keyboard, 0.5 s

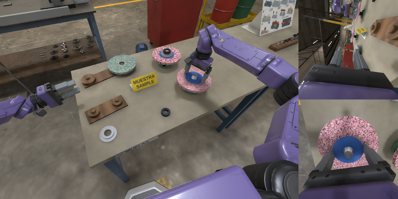R 236 483 525, 0 100 0, -70 0 71, 91. L -327 435 405, 86 0 52, 0 100 0, 36. Base. Head -17 52. Camera 570, 0 79 61, 100 0 0

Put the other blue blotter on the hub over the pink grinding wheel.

R> r3 z2
